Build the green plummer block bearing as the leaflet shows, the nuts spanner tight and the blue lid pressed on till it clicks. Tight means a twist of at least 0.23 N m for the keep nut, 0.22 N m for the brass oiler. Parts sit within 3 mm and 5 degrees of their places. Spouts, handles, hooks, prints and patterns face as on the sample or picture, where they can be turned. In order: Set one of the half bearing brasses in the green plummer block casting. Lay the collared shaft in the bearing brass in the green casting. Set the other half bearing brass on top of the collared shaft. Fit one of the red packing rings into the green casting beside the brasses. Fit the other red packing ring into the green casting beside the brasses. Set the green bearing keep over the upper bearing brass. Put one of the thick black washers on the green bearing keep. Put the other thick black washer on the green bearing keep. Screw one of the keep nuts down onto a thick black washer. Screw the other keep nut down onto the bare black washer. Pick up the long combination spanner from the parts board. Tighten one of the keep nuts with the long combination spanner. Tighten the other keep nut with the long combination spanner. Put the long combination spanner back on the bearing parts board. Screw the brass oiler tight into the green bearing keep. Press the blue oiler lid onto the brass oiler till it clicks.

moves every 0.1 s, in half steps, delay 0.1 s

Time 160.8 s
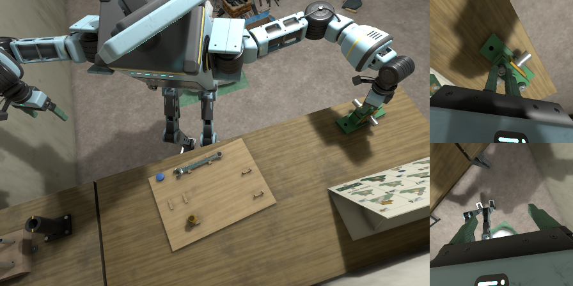C565 R339684366500600500401500516110e294659421 L628718380500600500557500582016e579664440

hold
L500502500500500500510
hold
L500502500500498500500
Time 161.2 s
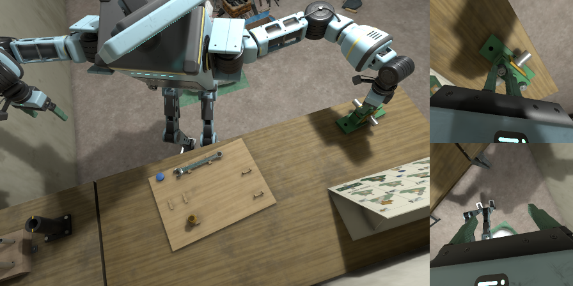C565 R340684366500600500401500516110e294659421 L628718380500600500558500581025e579663440

hold
L500498500500474500500
L500498500500428500500e501504499
L500500500500394500500
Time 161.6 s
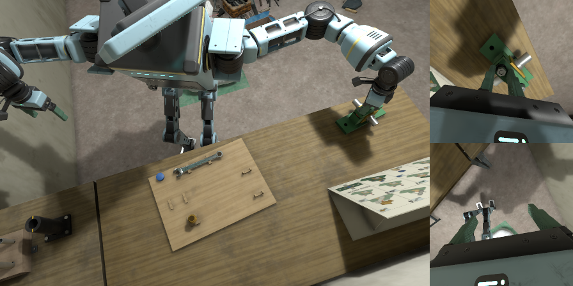C565 R340684366500600500401500516110e294659421 L628718380500600500545500589026e579663440

L501502499500386500500
L500500500500384500500
L500500500499384501500e500500500
L500500500499382501500
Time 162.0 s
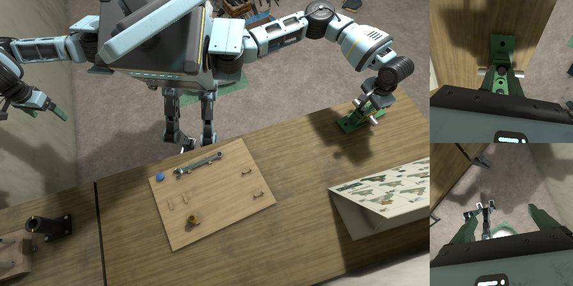C565 R340684366500600500401500516110e294659421 L628719380500600500462500592026e579663440

L500500500501386501500
L500500500501386501500e500500500
L500500500500386500500
L500500500500384500500
